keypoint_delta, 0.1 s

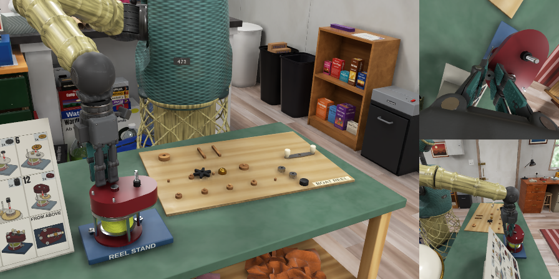R -228 478 836, 0 100 0, 57 0 -82, 17. Camera 631, 1 42 91, 100 -2 0

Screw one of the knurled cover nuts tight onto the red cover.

R500499501506501492494501506
